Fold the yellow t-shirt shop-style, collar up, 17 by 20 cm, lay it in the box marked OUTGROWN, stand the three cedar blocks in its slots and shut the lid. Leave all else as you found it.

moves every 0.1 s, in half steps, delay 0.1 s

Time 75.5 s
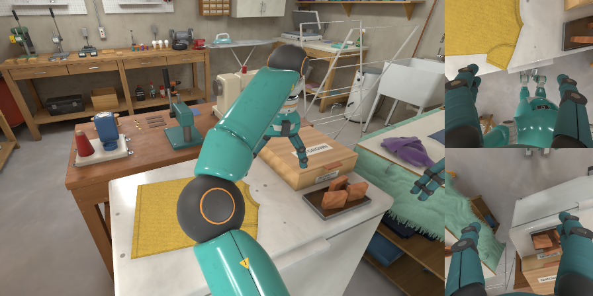C532 R636599357500600500401500487126t500425646i512574647m488574647e695572323 L529583362500600500599500512126t500575645i512426647m488426647e494561306

hold
R500494500 L500494500
R500482497e499500513 L500480497e503480494
R500466497e497494517 L500464497e504462490
R501454499e495478511 L501452499e508454491
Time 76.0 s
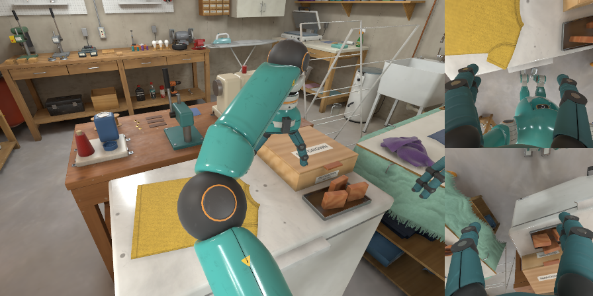C532 R636596357500600501401500487126t500425646i512574647m488574647e694572324 L529580361500600501599500512126t500575645i512426647m488426647e495559306

R500446500e492464503 L501446499501500501500e513454496
R500448500501500499500e494456497 L500448500e511456494
R500456500e497458494 L500458500e507458496
R500460500500500500500e499460496 L499462501e506460494
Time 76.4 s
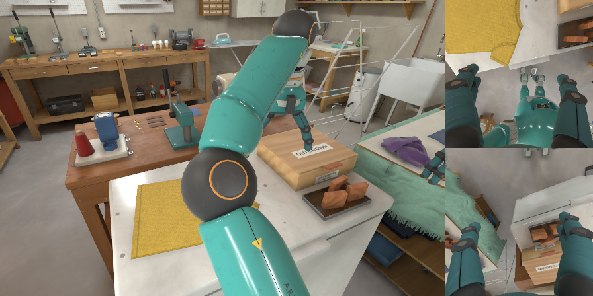C532 R636585357500600501401500487126t500425646i512574647m488574647e693565325 L529569361499600501599501512126t500575645i512426647m488426647e497549305

R500458500e499460496 L500460500e507458496
R500458500e497458494 L500458500e507458496
R499464501e497462497 L500464503e506460497
R500478503e503466497 L499478504499500499500e499466499
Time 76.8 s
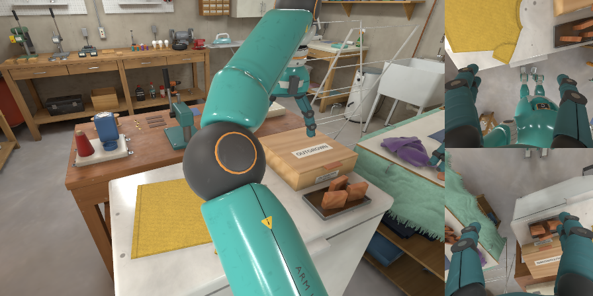C532 R636576357500600501401500487126t500425646i512574647m488574647e692555324 L529560361499600501599501512126t500575645i512426647m488426647e499540304

R499494504 L499494504
R500502503
hold
R501496499500500500500
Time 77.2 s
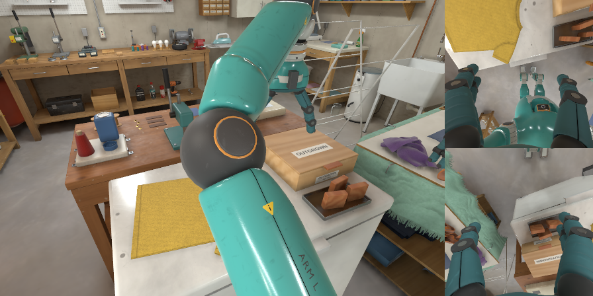C532 R636575357500600501401500487126t500425646i512574647m488574647e693551323 L529559362500600500599500512126t500575645i512426647m488426647e499536304

hold
hold
B505505504
B514512510
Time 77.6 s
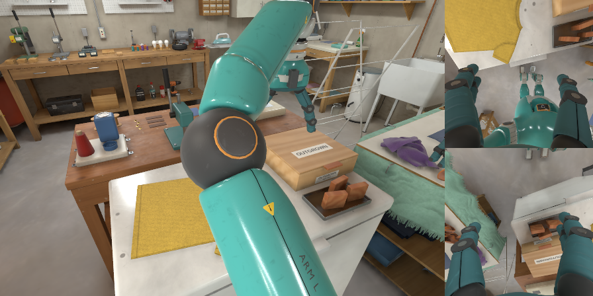C532 R636574357500600501401500487126t500425646i512574647m488574647e693551323 L529558362500600501599500512126t500575645i512426647m488426647e499536304

B524521517
B531527522
B534531525
B534531526
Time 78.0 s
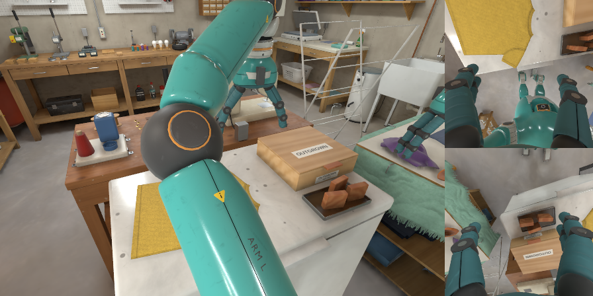C532 R618574369500600501402500482126t500425646i512574647m488574647e680551336 L512558368500600501598500517126t500575645i512426647m488426647e487536307

R500498497 B531528523
B525522518
B516514512
R506498497 B507506505
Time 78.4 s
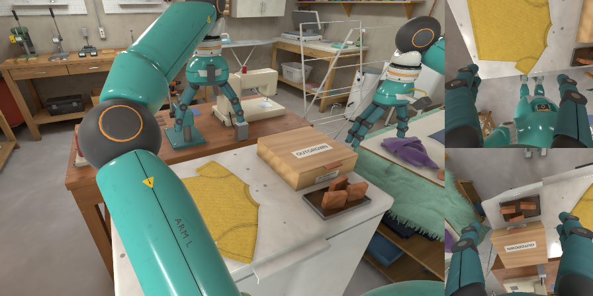C532 R596574381500600501403500475126t500425646i512574647m488574647e659551353 L490559373500600500597500524126t500575645i512426647m488426647e469536311

hold
B499500500
B501501502
B503502502
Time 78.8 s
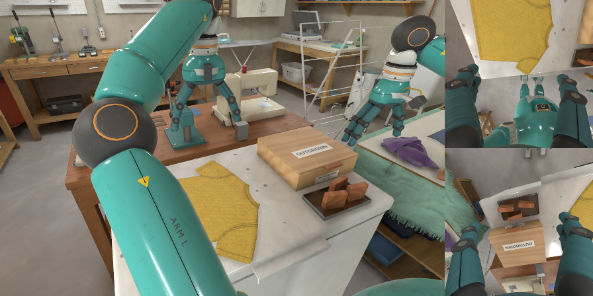C532 R596574381500600501403500475126t500425646i512574647m488574647e656551355 L490558373500600501597500524126t500575645i512426647m488426647e466536312

B504503502
B504503503
B504504504
B505505504
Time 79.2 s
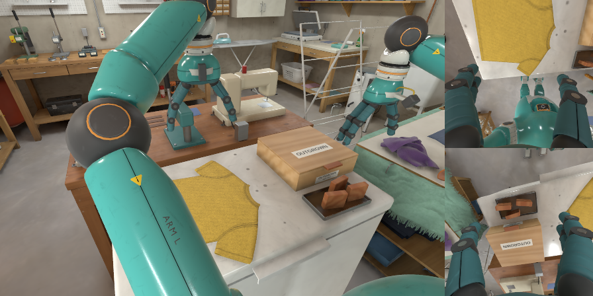C532 R593574383500600501403500474126t500425646i512574647m488574647e654551357 L487558374500600501597500525126t500575645i512426647m488426647e464536312

B506505504
B506505504
B506506504
B507506505
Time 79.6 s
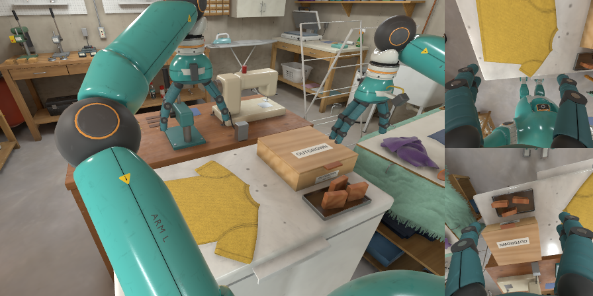C532 R588574385500600501404500473126t500425646i512574647m488574647e650551360 L482558375500600501597500526126t500575645i512426647m488426647e461536312

B508506505
B508506506
B508507506
B508507506
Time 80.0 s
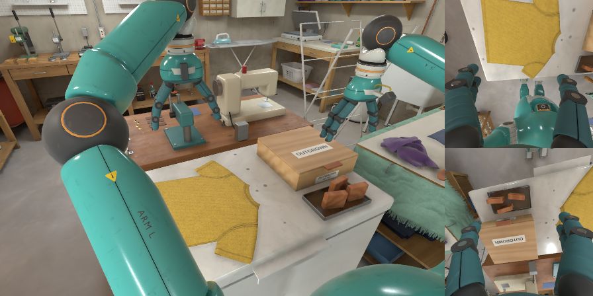C532 R583574388500600501404500471126t500425646i512574647m488574647e645551363 L477558376500600501596500528126t500575645i512426647m488426647e457536313

B508507506
B508507506
B508507506
B508507506
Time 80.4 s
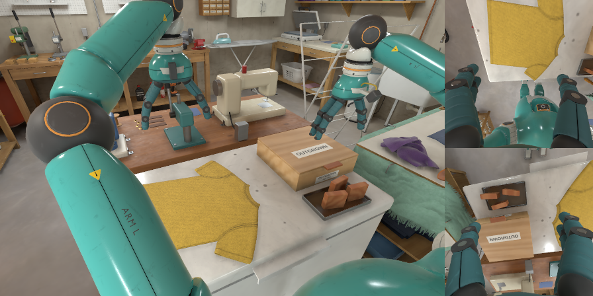C532 R577574391500600501405500470126t500425646i512574647m488574647e639551367 L471558377500600501596500529126t500575645i512426647m488426647e452536314

B508507506
B508507505
B507507505
B507506505
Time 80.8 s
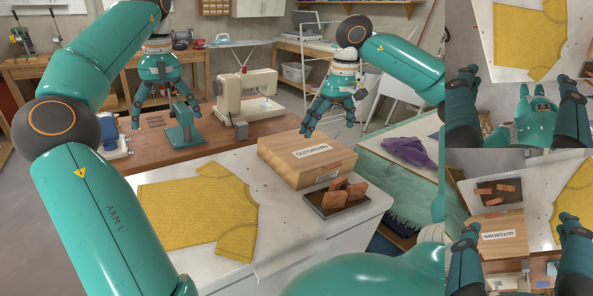C532 R571574394500600501405500468126t500425646i512574647m488574647e634551371 L465558377500600501595500531126t500575645i512426647m488426647e447536314

B507506505
B506505505
B506505504
B506505504
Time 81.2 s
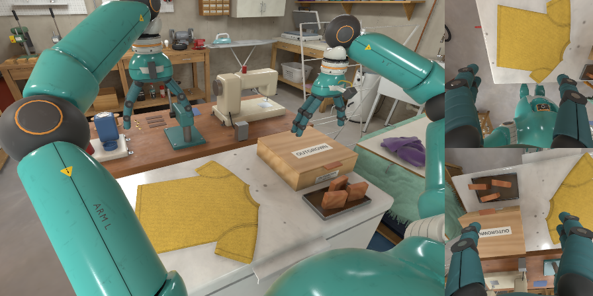C532 R565574396500600501406500466126t500425646i512574647m488574647e629551374 L460558378500600501595500532126t500575645i512426647m488426647e443536315

B505504504
B504504503
B503503502
B503503502
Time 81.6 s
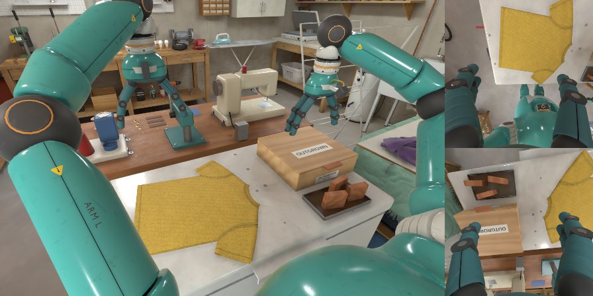C532 R562574397500600501406500466126t500425646i512574647m488574647e625551377 L457558379500600501594500533126t500575645i512426647m488426647e440536315

hold
B502501501
hold
hold
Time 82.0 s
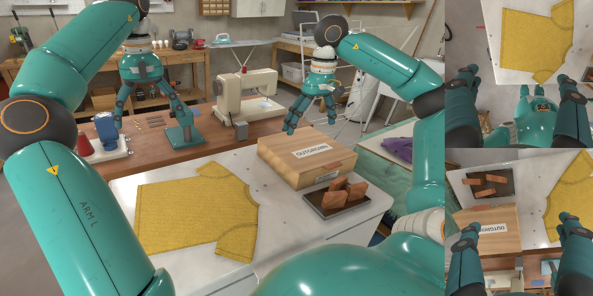C532 R560574398500600501406500465126t500425646i512574647m488574647e623551378 L456558379500600501594500534126t500575645i512426647m488426647e439536315

hold
hold
hold
hold
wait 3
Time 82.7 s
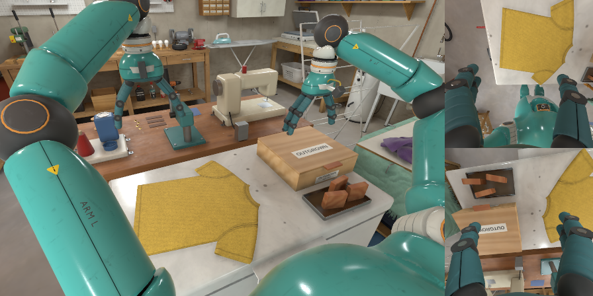C532 R560574398500600501406500465126t500425646i512574647m488574647e623551378 L456558379500600501594500534126t500575645i512426647m488426647e439536315

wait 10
R501502501500498500500t500507500i500493500m500493500
R504504501501494499500t500512500i500488500m500488500e506496494
R509508503504490499500t500511500i500489500m500489500e511494491
R510510504504486499500t500509499i500490499m500490499e514498491
R516516507506482497500t500507500i500489500m500489500
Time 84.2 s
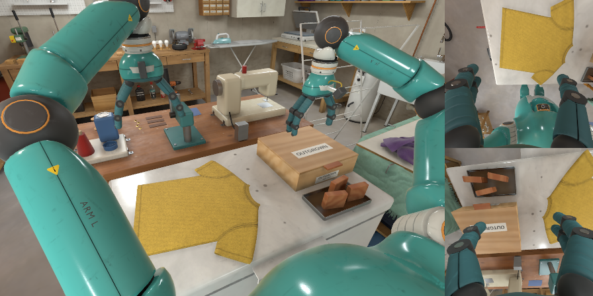C532 R561575398500600502408501461110t500436646i512563647m488563647e624551377 L456558379500600501594500534126t500575645i512426647m488426647e439536315

R519522510508476497500t500506500i500489500m500489500
R521524510510470496500t500506500i500488500m500488500
R524526509510468496500t500507500i500489500m500489500
R526526511511468494500t500507500i500490500m500490500
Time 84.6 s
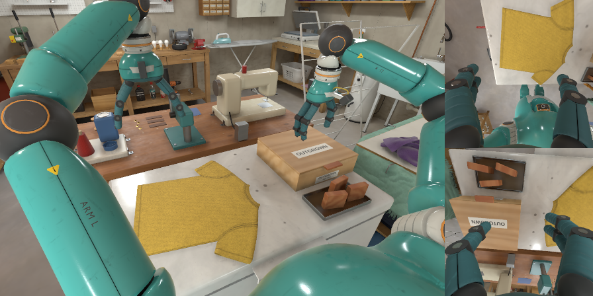C532 R565579400502600508416506446089t500444646i512549647m488549647e629553376 L456558379500600501594500534126t500575645i512426647m488426647e439536315

R526528511511468494500t500508500i500495500m500495500
R524528512510468496500t500509500i500496500m500496500
R524528512511466497500t500509500
R526528511513466496500t500502500i500495500m500495500
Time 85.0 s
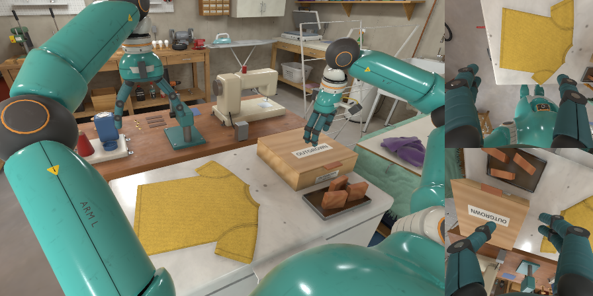C532 R570585403503599517432514428071t500454646i512541647m488541647e635557374 L456558379500600501594500534126t500575645i512426647m488426647e439536315

R526526511511468494500t500501500i500499500m500499500
R526526511510468496500t500504499i500497499m500497499
R526528511510468496500t500512498i500493499m500493499
R527528512510466496500t500502500i500501500m500501500
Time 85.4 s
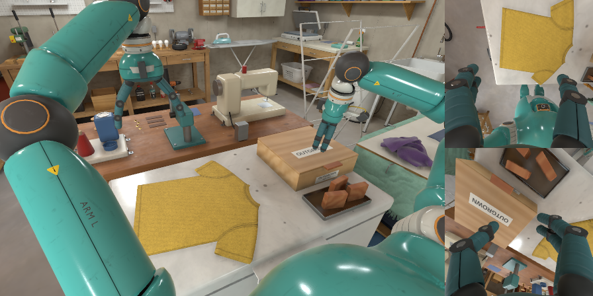C532 R576591406501597526452523415063t500458646i512538647m488538647e643561370 L456558379500600501594500534126t500575645i512426647m488426647e439536315

R527528512511466494500
R526528511513468496500
R526528511511468497500
R527528512510468496500
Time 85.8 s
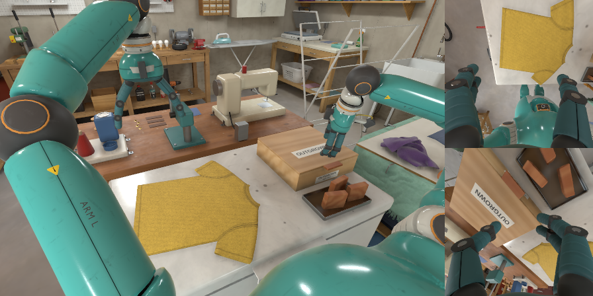C532 R581597408497594534476532408060t500461646i512538647m488538647e650565364 L456558379500600501594500534126t500575645i512426647m488426647e439536315

R527528512511468494500i500501500m500501500
R526528511511466494500
R527528509510466496500
R527526512511468497500
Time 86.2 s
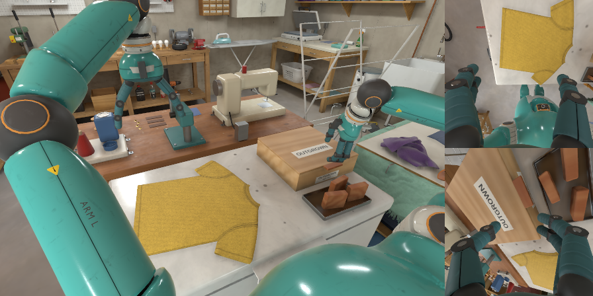C532 R587603411491591540500540408062t500460646i512539647m488539647e657568356 L456558379500600501594500534126t500575645i512426647m488426647e439536315

R527526512511468497500
R524526509510470496500
R521522510510474496500
R517518508507478496500
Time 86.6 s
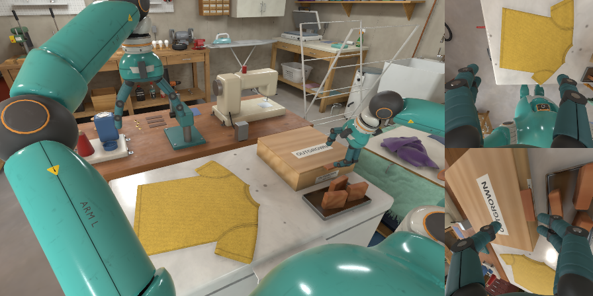C532 R592609414484588544522547414062t500460646i512539647m488539647e663570347 L456558379500600501594500534126t500575645i512426647m488426647e439536315

R514514505506482497500
R510510504504488499500
R506506503
R501502501500498500500
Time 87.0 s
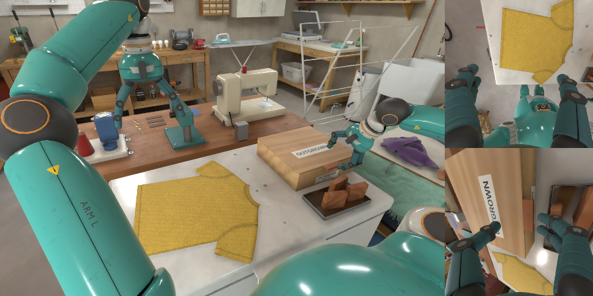C532 R595612415480587546535550421062t500460646i512539647m488539647e665571342 L456558379500600501594500534126t500575645i512426647m488426647e439536315

hold
hold
R494510503496500499500
R492520506493500496500
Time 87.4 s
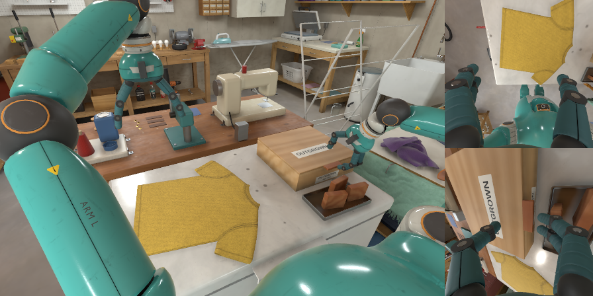C532 R596612415479587546535550421062t500460646i512539647m488539647e665571342 L456558379500600501594500534126t500575645i512426647m488426647e439536315

R492528509493500496500
R493530510493500496500
R496530510494500497500
R496528510496500499500
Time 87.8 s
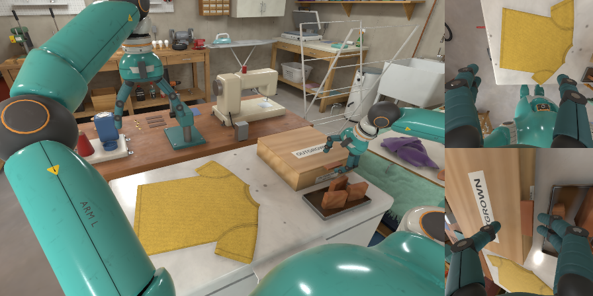C532 R594618417482589541537545418062t500460646i512539647m488539647e663570347 L456558379500600501594500534126t500575645i512426647m488426647e439536315

R497522509
R496514507499500499500
R496508510
R493506513
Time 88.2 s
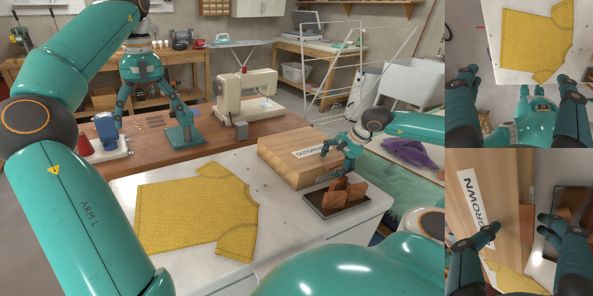C532 R593623419483591539537542417062t500460646i512539647m488539647e662571350 L456558379500600501594500534126t500575645i512426647m488426647e439536315

R495506514
R495504514
R497502509
Ri500502500
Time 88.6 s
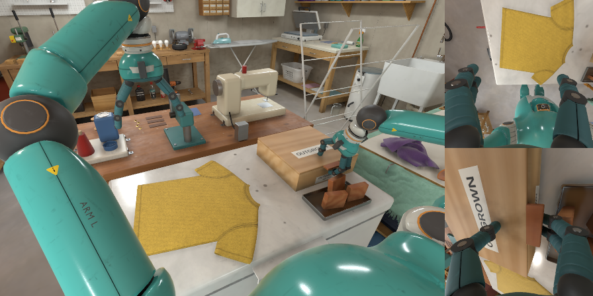C532 R592623421483591538538542417061t500460646i512538646m488539647e660571353 L456558379500600501594500534126t500575645i512426647m488426647e439536315

hold
hold
hold
R499498504
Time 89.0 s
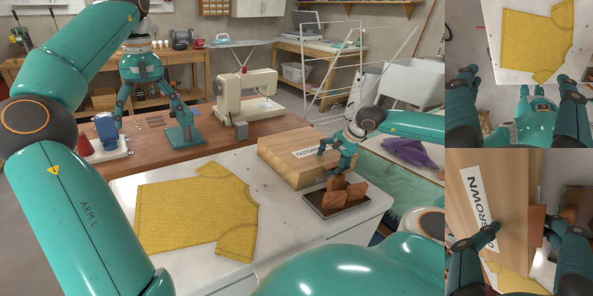C532 R592623422483591538537542417062t500460646i512539646m488539647e660571353 L456558379500600501594500534126t500575645i512426647m488426647e439536315

R497494506501500501500
R499488504
R499482501501500501500
R499476501504500501500i500499500
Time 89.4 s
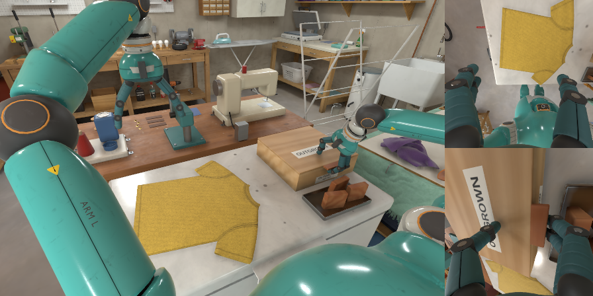C532 R591622423482590539537543418063t500460646i512540647m488539647e660571353 L456558379500600501594500534126t500575645i512426647m488426647e439536315

R499472504504500501500
R497466506504500501500m500499500
R496460507506500503500i500498500
R496456507506500503500m500498500
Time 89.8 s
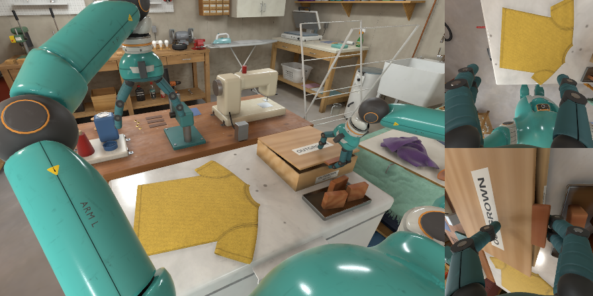C532 R591616423482589541537545419063t500460646i512540646m488540647e660570353 L456558379500600501594500534126t500575645i512426647m488426647e439536315

R497452509506500503500
R496450510506500503500i500497500
R495448511507500504500
R495448511506500503500
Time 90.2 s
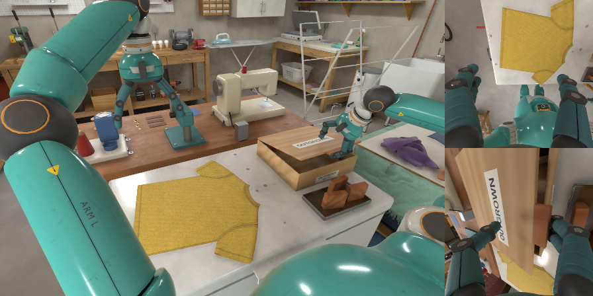C532 R590606425480587545536550421063t500460646i512540647m488540647e660569353 L456558379500600501594500534126t500575645i512426647m488426647e439536315

R493450513506500503500m500497500
R493450516
R492450517504500501500
R489452520
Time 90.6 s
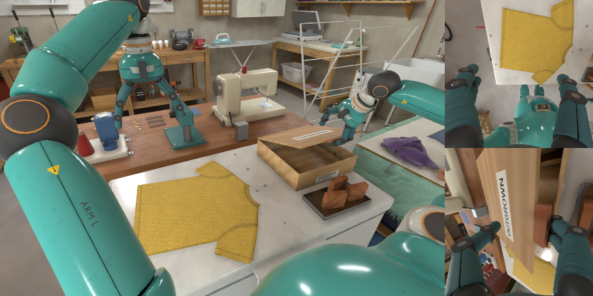C532 R589595428478584549535554423062t500460646i512539647m488539647e658568355 L456558379500600501594500534126t500575645i512426647m488426647e439536315

R490452521503500503500e481486520
R489454523
R489454523504500501500
R489458526
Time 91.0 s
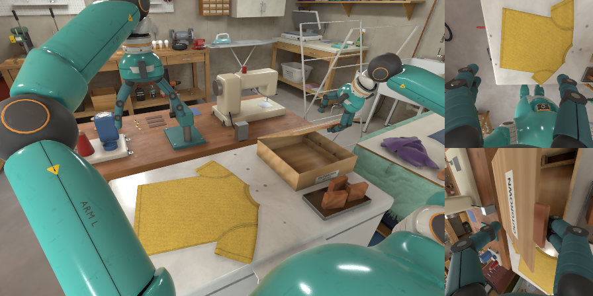C532 R587584432476583551534556424062t500460646i512539647m488539647e654566360 L456558379500600501594500534126t500575645i512426647m488426647e439536315

R488458527504500501500
R486460529
R486460531504500501500
R485460533
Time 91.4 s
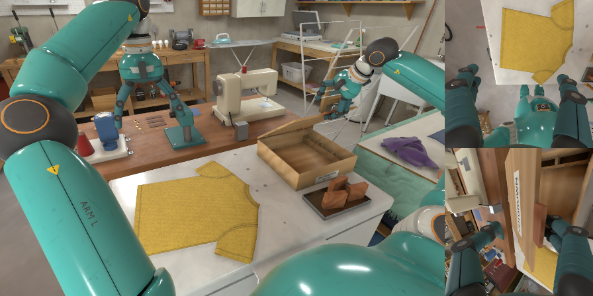C532 R584575438476582552534558426062t500460646i512539647m488539647e649564365 L456558379500600501594500534126t500575645i512426647m488426647e439536315

R485462533504502501500
R484466534m500499500
R484468537504500501500
R482474541
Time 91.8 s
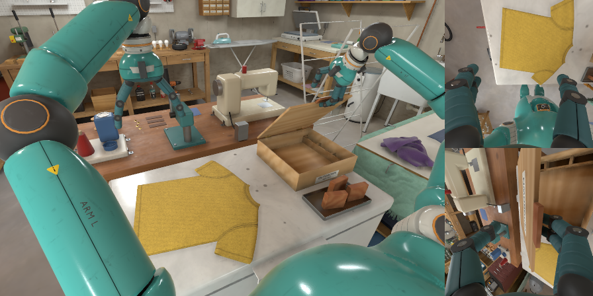C532 R581567445475580554533560427062t500460646i512539647m488539647e642561371 L456558379500600501594500534126t500575645i512426647m488426647e439536315

R480482544504500501500
R480488547
R480490547504500501500e462486519
R480492547i500500501
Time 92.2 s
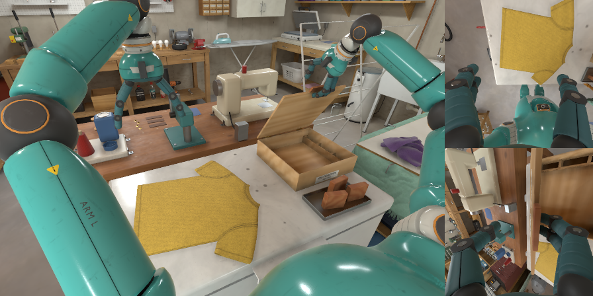C532 R577562455474579556532562428062t500460646i512538647m488539647e633559376 L456558379500600501594500534126t500575645i512426647m488426647e439536315

R480494544504500501500m500500499
R480498544
R481498546504502501500i500500499
R480500544
